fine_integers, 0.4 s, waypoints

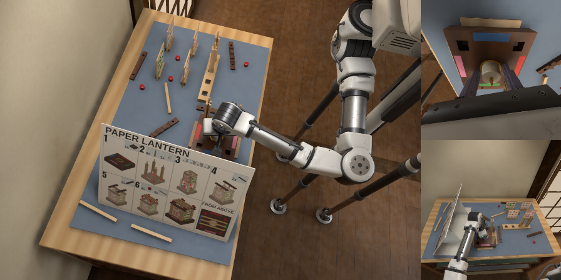R 565 238 863, 6 -24 -97, 97 26 0, 52. Base. Camera 575 753 1852, 1 -44 -90, -97 -21 10
56532,23758,86317,17918,23272,-2258,5202,0,0,0

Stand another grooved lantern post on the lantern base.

56532,23752,88249,18033,23193,-2274,5105,-68,9,-2
